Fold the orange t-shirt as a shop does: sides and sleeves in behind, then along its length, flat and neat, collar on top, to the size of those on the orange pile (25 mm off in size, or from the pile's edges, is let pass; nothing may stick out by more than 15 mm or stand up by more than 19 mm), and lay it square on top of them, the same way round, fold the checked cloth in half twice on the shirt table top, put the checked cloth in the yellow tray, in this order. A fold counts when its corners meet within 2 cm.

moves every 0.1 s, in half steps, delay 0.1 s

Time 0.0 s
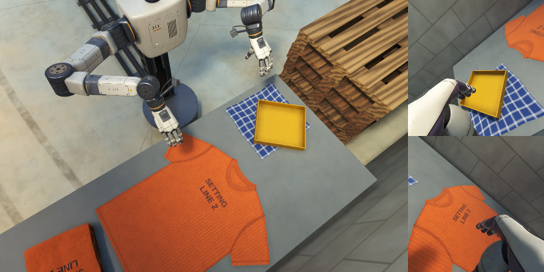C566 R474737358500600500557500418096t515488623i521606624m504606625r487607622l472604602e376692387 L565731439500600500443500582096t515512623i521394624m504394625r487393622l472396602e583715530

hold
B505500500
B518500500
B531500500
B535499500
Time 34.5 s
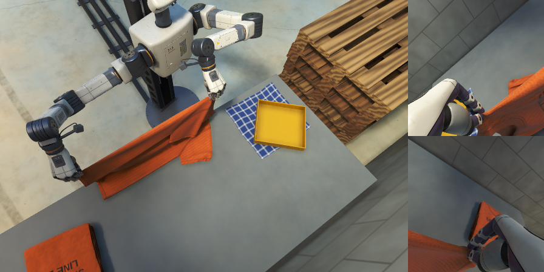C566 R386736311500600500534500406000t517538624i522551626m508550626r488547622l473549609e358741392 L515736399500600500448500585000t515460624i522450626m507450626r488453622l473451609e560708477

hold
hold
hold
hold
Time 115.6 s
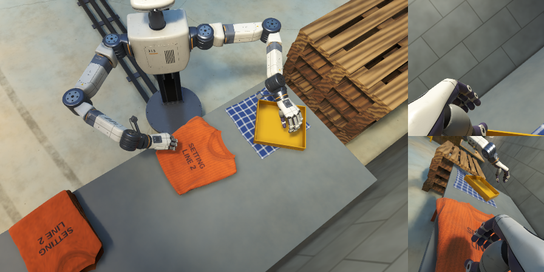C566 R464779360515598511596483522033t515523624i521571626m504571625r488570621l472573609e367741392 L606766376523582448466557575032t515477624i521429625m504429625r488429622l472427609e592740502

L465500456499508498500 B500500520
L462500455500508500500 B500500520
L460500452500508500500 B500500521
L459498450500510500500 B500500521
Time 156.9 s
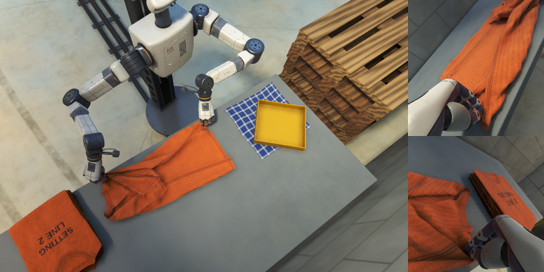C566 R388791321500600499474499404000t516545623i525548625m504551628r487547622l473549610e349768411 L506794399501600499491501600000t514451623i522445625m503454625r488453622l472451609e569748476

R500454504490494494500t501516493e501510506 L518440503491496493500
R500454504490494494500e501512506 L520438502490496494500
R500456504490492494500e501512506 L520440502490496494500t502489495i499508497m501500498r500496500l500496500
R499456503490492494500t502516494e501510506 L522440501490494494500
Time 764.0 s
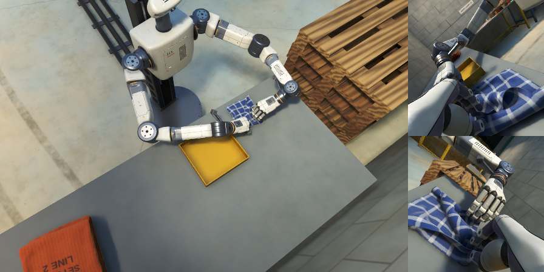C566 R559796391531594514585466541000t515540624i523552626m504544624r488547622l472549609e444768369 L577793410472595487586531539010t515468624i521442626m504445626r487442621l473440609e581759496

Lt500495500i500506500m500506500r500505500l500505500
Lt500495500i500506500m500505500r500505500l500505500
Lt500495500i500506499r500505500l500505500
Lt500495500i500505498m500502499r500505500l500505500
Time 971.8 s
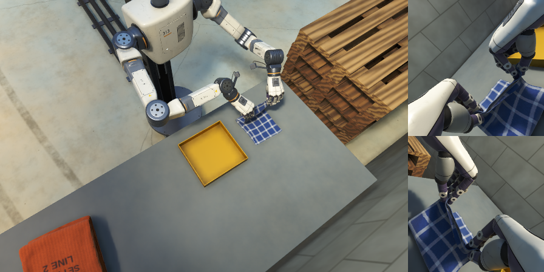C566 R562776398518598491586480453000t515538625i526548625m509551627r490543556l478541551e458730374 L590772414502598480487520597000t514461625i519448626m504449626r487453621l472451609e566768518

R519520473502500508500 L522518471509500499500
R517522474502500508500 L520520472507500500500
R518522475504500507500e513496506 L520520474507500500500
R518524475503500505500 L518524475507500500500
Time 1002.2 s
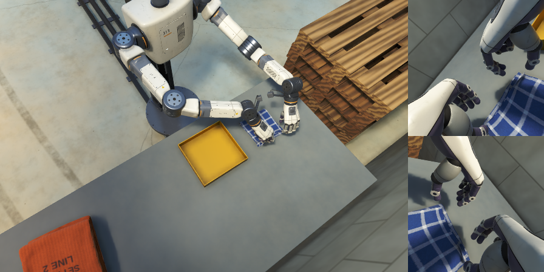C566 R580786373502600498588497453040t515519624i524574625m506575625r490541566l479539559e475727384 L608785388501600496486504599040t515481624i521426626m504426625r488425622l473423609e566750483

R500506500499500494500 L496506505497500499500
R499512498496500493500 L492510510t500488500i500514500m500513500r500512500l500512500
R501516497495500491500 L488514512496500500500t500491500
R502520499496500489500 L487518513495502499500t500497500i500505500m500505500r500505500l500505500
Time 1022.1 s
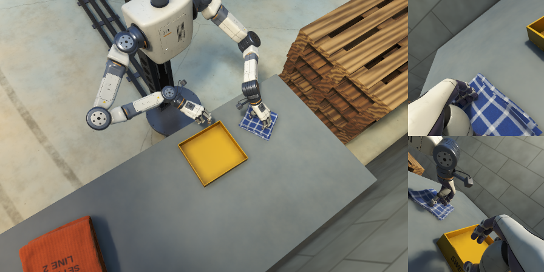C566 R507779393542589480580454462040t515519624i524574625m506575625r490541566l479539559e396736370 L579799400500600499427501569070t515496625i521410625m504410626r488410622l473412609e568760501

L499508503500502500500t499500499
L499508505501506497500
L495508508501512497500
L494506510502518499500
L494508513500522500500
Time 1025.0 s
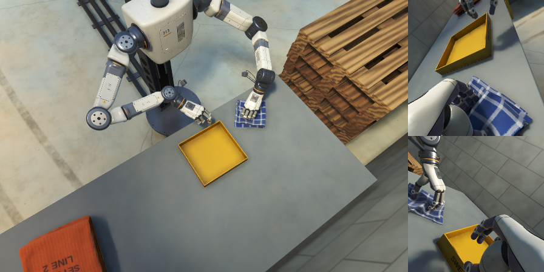C566 R507779393542589480580454462040t515519624i524574625m506575625r490541566l479539559e396736370 L566799418500600499551501586052t514487624i521420625m504419625r488425622l472423609e577751519

L487506522500532500500t501500500i500501500r500501500l500501500
L485506523500532500500l500501500
L485506523501532502500i500501500r500502500
L484506524501532502500i500501500m500501500l500501500
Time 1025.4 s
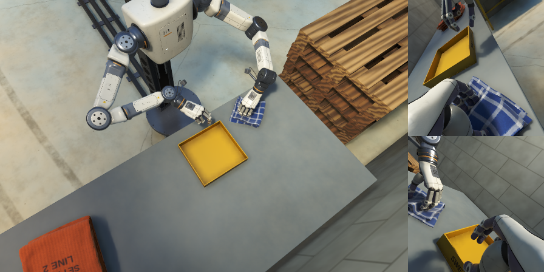C566 R507779393542589480580454462040t515519624i524574625m506575625r490541566l479539559e396736370 L564799422500600499569501573051t514487624i521421625m504420625r488426622l472424609e577751519

L482506525501532502500l500501500
L481506527500532500500i500501500
L481506527500532500500t501499500m500501500
L483506526501532502500l500501500
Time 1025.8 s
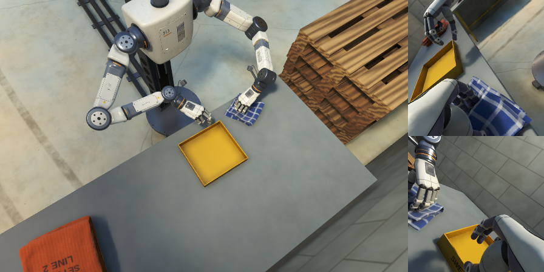C566 R507779393542589480580454462040t515519624i524574625m506575625r490541566l479539559e396736370 L560799427500600499583501556050t514487624i521422625m504421625r488427622l472425609e577751519

L481506527501532502500
L484506524501528502500m500501500r500501500
L485506523503524501500i500501500
L489506516503520501500
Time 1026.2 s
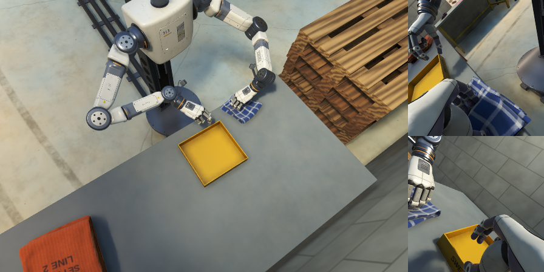C566 R507779393542589480580454462040t515519624i524574625m506575625r490541566l479539559e396736370 L557799431499600499593501538049t514487624i521423625m504422625r488428622l472426609e577751518

L492506514501516502500
L496506509500510500500
Ll500501500
hold
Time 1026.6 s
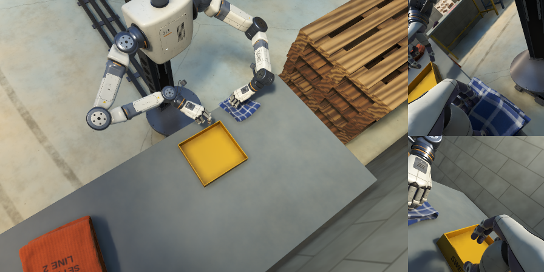C566 R507779393542589480580454462040t515519624i524574625m506575625r490541566l479539559e396736370 L555799433500600499596501529049t514487624i521423625m504422625r488428622l472426609e577751518

L501506502501500502500
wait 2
L499504503t501500500i500498500m500499500r500497500l500497500
Lt501502500i500495500m500496500r500492500l501494500
Lt501503500i500494500m500494500r500489500l501489500
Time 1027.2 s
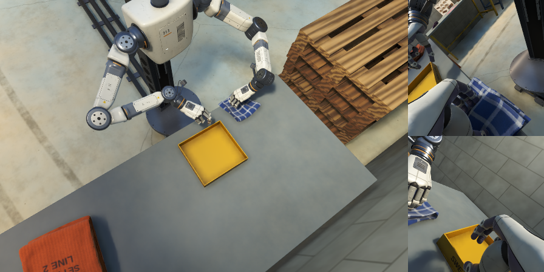C566 R507779393542589480580454462040t515519624i524574625m506575625r490541566l479539559e396736370 L555799434499600499596501529049t514487624i521423625m504422625r488428622l472426609e577751518

Li500494500r500491500l501493500
Lt502503500i500495500m500496500l500495500
Ll500497500
hold
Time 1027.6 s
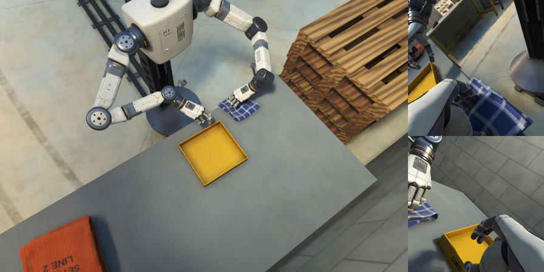C566 R507779393542589480580454462040t515519624i524574625m506575625r490541566l479539559e396736370 L555799434499600499596501528057t514489624i521417625m504417625r488417622l473416609e577751518

Lt501502501m500499501l500499500
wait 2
Li500501500
L503506501t501500500r500504500l500505500
Lt501495499i500504500m500502499r500505500
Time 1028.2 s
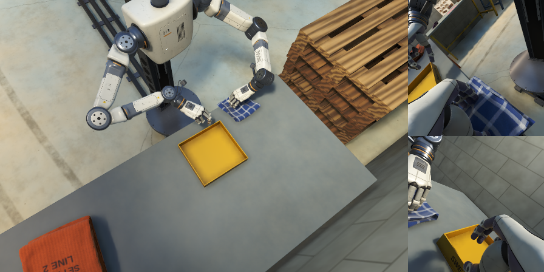C566 R507779393542589480580454462040t515519624i524574625m506575625r490541566l479539559e396736370 L555799434499600499596501529059t515490625i521416625m504416626r488416622l473414609e577751518

Lt501490499i500505500m500503499
Li500505500m500504499r500503500l500502500
Lt500494500i500503500m500502500r500501500l499500500
Lt500503500i500497500m500497500r500495500l500497500
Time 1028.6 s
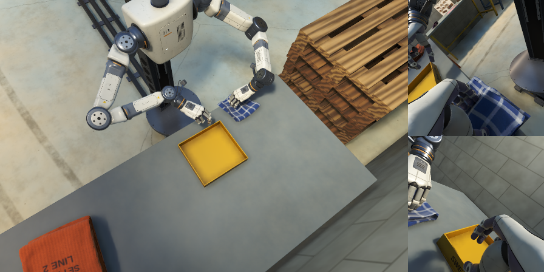C566 R507779393542589480580454462040t515519624i524574625m506575625r490541566l479539559e396736370 L555799434499600499596501529049t516483624i521420625m504419625r488422622l473420609e577751518

Lt500512501i500491501m500492501r500489500l500490499
Lt500514500i500490500m500491500r500488500l500489499
Lt500514500i500491500
Lt500511499i500494499m500496500
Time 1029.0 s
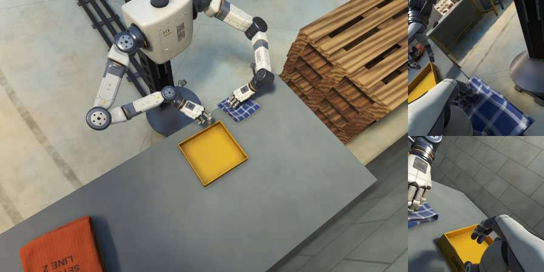C566 R507779393542589480580454462040t515519624i524574625m506575625r490541566l479539559e396736370 L555799434499600499596501529065t515492625i521412626m504411625r488411622l472409609e577751518

Lt500509499
hold
Li500501500
Lt500504500
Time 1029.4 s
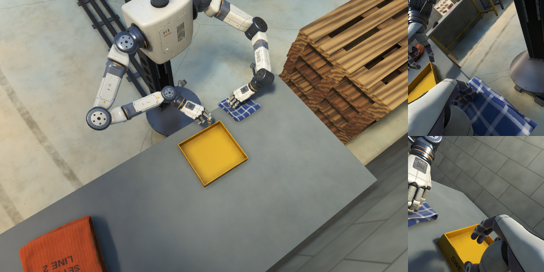C566 R507779393542589480580454462040t515519624i524574625m506575625r490541566l479539559e396736370 L555799434499600499596501528075t515499624i521407625m504410625r488409622l472408608e577751518

Lt500502500i500502500
hold
Lt500501500
Lm500498501
Lt500500501
hold
Lt501500500
Li500503501m500499500r500505500l500503501
Lt500495500i500505501m500501500r500507500l500506501
Lt500489500i500508500m500504499
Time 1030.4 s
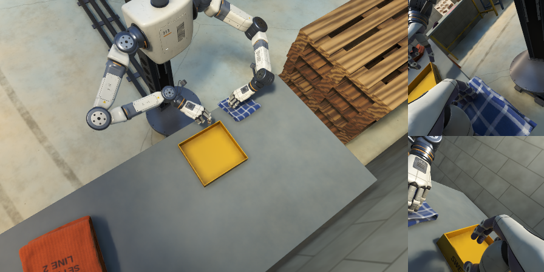C566 R507779393542589480580454462040t515519624i524574625m506575625r490541566l479539559e396736370 L555799434499600499596501529073t515498624i521411625m504409626r488411622l472410609e577751518

Lt500488501i500507500
L499506503500502500500t501492500r500502500l500502500
L498506504500504500500t501495500i500504500m500504500r500505500l500504500
L498506504501506502500t501498500i500502500l500504500
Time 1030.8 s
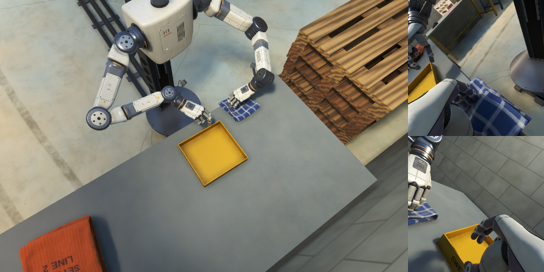C566 R507779393542589480580454462040t515519624i524574625m506575625r490541566l479539559e396736370 L555799434499600499596501528061t514491625i521417626m504413625r488416622l472415609e577751518

Li500502500r500505500l500504500
L499506503501504502500m500502500r500504500l500503500
L499506503500502500500t501499500
L501504502
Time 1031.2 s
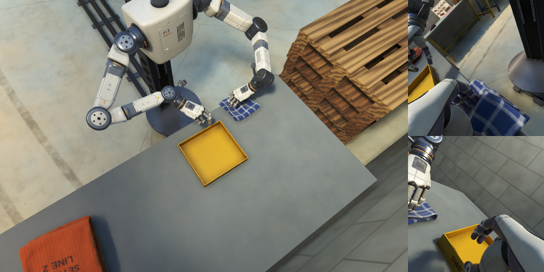C566 R507779393542589480580454462040t515519624i524574625m506575625r490541566l479539559e396736370 L555799434499600499597501525058t514491625i521419625m504417625r488422622l472420609e577751517

L501502502t501499500
L501498502l500501500
L500492500
L500484500t501500500
L500478500i500501500m500501501r500501500l500501500
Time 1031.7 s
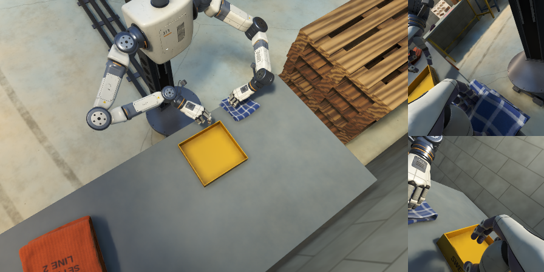C566 R507779393542589480580454462040t515519624i524574625m506575625r490541566l479539559e396736370 L555799434499600499597501525057t515491625i521420625m504417625r488423622l472421609e577751518

L500480500t500506500i500490500m500493501r500488500l500487499
L500500500m500492500
Lr500488500
Lr500494499l501497499
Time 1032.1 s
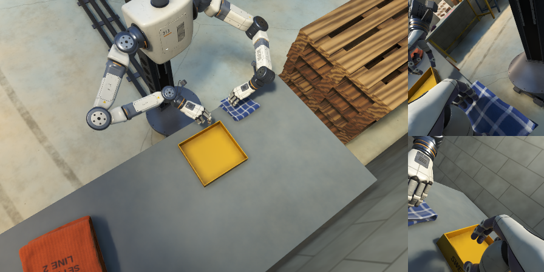C566 R507779393542589480580454462040t515519624i524574625m506575625r490541566l479539559e396736370 L555795434499600499597501525067t515494625i521412626m504412626r488415622l472411609e578750518

hold
hold
hold
R500500504t500495500i500505500m500505500 L501496502500496500500t500490500i500510500m500511500r500511500l500507501
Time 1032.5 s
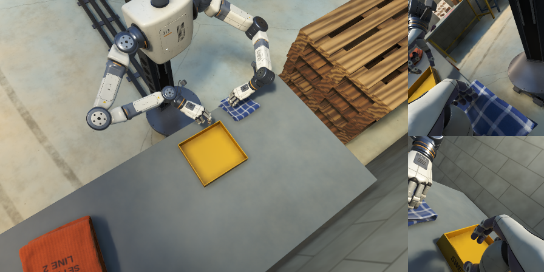C566 R507779393542589480580454462040t515519624i524574625m506575625r490541566l479539559e396736370 L555796434499600499597501525072t515496625i521410626m504409625r488409621l472408608e578750518

R501500506 L502490503499492503500t500497500i500501500m500501500r500506500l500505501
R503500512499500498500t500496500 L504484507498486504500t500491500i500504500m500503500r500505500l500505501
R503502517 L506480510499482505500t500497500i500504500m500505500r500504500l500505500
R504502523499500498500 L510476513497476506500i500504500m500505500
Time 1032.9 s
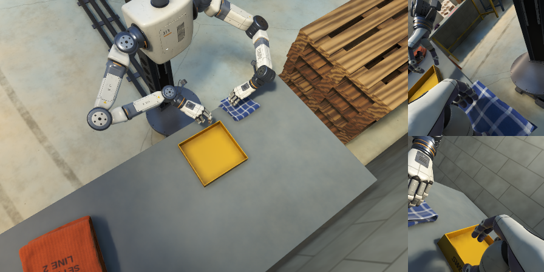C566 R507779394542588480580453462049t515515624i524579625m507579625r490541566l479539559e396737370 L555794435498600499595503530063t515491625i521414626m504413625r488416621l473413609e578750520

R508502525498500497500 L511476514495474508500t500497500i500504500m500505500
R510504529 L508480518493472509500m500501500
R511506531498498497500 L508484518493472509500t501490499i500505500m500502500
R512506532498500497500 L508488518492470510500t500498500i500502500
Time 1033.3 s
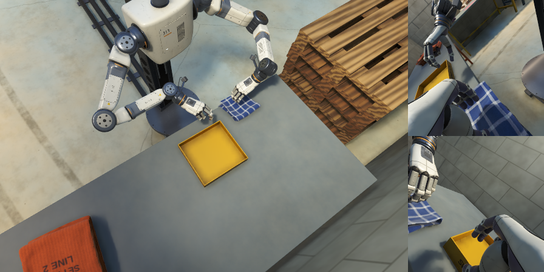C566 R509779399544587479579451462049t515515624i524579625m507580625r490541566l479539559e400741370 L556790438493600495588508546053t515487625i521419626m504419625r488420621l473418609e579749529

R514508531498500497500 L508492518492472510500t500491498i500506499m500504499
R515508533498500497500 L508494521490472511500t500504500i500499500m500501500
R515508533498500497500e535524505 L508496521490472511500t500504500
R515508533 L507496519490472511500
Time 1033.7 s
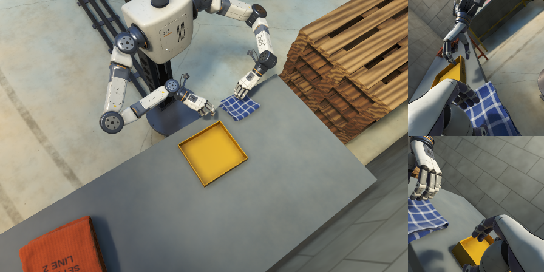C566 R512781405546586478578449463049t515515624i524579625m507580625r490541566l479539559e406747371 L558788441489598487576517562042t515480624i521423625m504422625r488420621l473418609e577748541

R515508533498500497500 L508496518490472511500
R515508533498500497500 L508496518490472511500
R515508533498500497500 L508496521490472511500
R517508532498500497500 L505498520491472508500
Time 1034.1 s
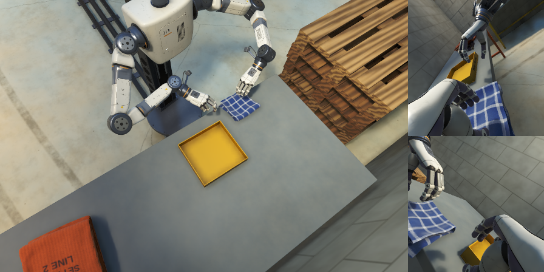C566 R515782412548585477576447464049t515515624i524579625m507580625r490541566l479539559e413752373 L560787445485596478561527574050t515485624i521420626m504421625r488420621l473418609e575746552

R517510532498500497500 L505502520491472508500
R516512530e533526513 L504504519488474507500
R516514530500500496500e531524514 L504506519488474507500e487470549
R517514529 L502508520487472505500
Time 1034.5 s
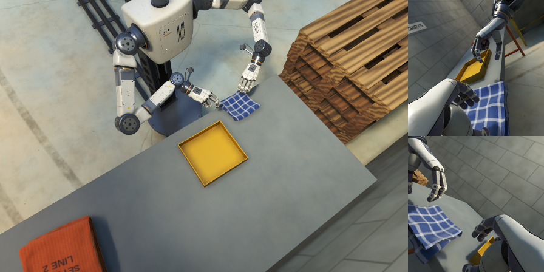C566 R518784419550583476575445464049t515515624i524579625m507580625r490541566l479539559e420758376 L561787449485593468544536582050t515485624i521420626m504421625r488420621l473418609e572742563

R517516529498500497500 L501510521487472505500
R517518529498500497500 L498514520484474505500
R516520528498500497500 L497516518486474504500
R518518527498500497500 L497516518486474504500
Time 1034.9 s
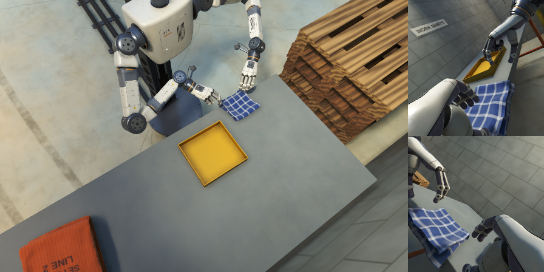C566 R521787425552582475574442465049t515515624i524579625m507580625r490541566l479539559e425764380 L561788452489589456526545585050t515485624i521420626m504421625r488420621l473418609e569736572

R520518526498500497500 L497516518485472502500
R518520527498500497500e526518520 L497518518485472502500
R515518526e525514518 L497518518485474502500
R515516521499500498500e521514516 L497516515488478503500
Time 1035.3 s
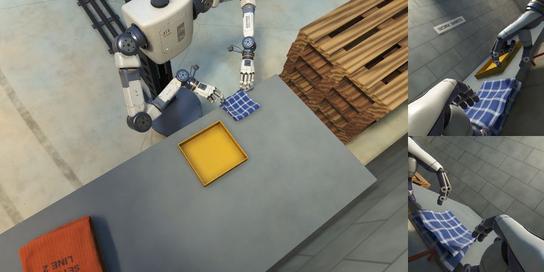C566 R525791430554580474572440465049t515515624i524579625m507580625r490541566l479539559e430768384 L561791455497584446509554583050t515485624i521420626m504421625r488420621l473418609e563737578

R513514518499500498500e515514514 L499516514490480503500
R509512515 L499510510494484501500
R506508510499500498500 L498508508496488500500
R503504505
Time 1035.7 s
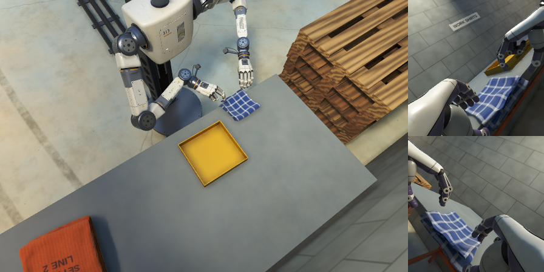C566 R528794434555579474572439466049t515515624i524579625m507580625r490541566l479539559e434771387 L561794458504580440496560580050t515485624i521420626m504421625r488420621l473418609e553746584

hold
hold
hold
R501502502501500497500t500490500i500510500m500510500 L497504499496500500500t500510500i500490500m500490500r500490500l500492500
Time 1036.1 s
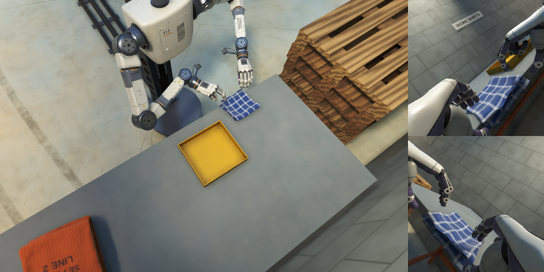C566 R528795435555579473571439466049t515515624i524579625m507580625r490541566l479539559e434771388 L560794458505579439494561579050t515485624i521420626m504421625r488420621l473418609e551748585

R499506503499500494500 L497506499493500500500
R499510503497500490500t500491500 L496510498491500501500t500509500m500491500
R499514503494500490500 L495514496490500499500l500497499
R502520503493500488500 L496522493486500499500
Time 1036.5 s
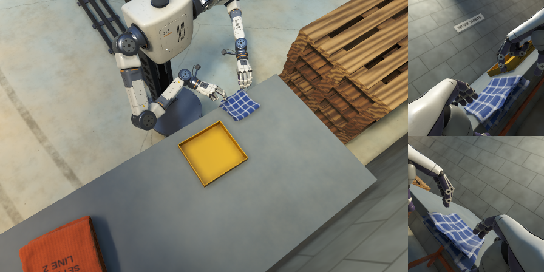C566 R528795435558577473569436467068t515506625i524589625m507589625r490541566l479539559e433772389 L560795458505577436494564576068t515494624i521411626m504412625r488411621l472410609e544754585

R502524503494500485500 L495526491483500499500
R507526500494500485500 L498526489484500500500
R510526497495500487500 L499524487486500499500
R515522494497500490500 L501522483490500499500
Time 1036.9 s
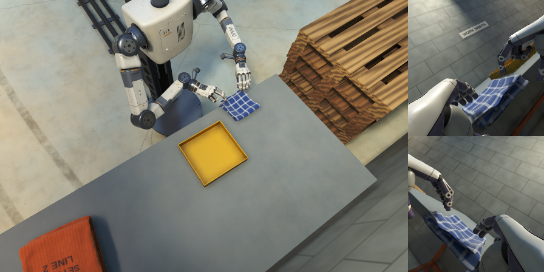C566 R529800435565569469562428470070t515504624i524589625m507589625r490541566l479539559e432775391 L559800456505569428495572569070t515496624i521411626m504411625r488410621l473410609e526771581

R518518492496498493500e512498500 L501520478493500500500
R523512488 L501512474496500500500
R525506487498500497500 L503506473
R525504487 L503502473497500499500
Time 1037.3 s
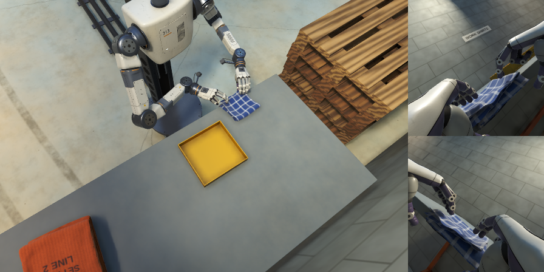C566 R533803434569565468559424472070t515504624i524589625m507589625r490541566l479539559e434775392 L559803452506565424495576565070t515496624i521411626m504411625r488410621l473410609e520779574

R525502487 L503502473
R522500490 L502500476
R518500492 L502500480
R513500495 L501500486
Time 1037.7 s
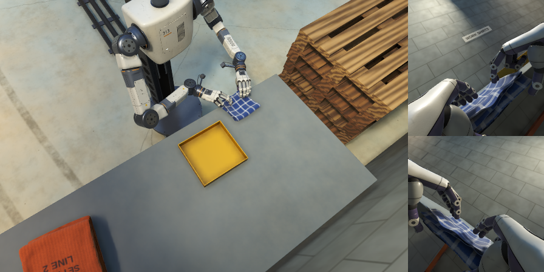C566 R538804431569564467558423472070t515504624i524589625m507589625r490541566l479539559e436775392 L560804446506564423495577564070t515496624i521411626m504411625r488410621l473410609e522782570

R510498494 L500500488
hold
hold
R500500500
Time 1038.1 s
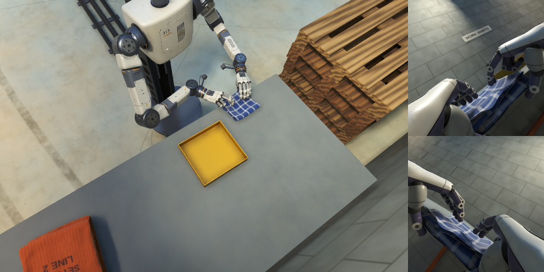C566 R540804430569564467558423472070t515504624i524589625m507589625r490541566l479539559e437775392 L560804444506564423495577564070t515496624i521411626m504411625r488410621l473410609e523782568

hold
hold
R500498500 L500496500
R499496503 L498494501
R499494503 L498492501
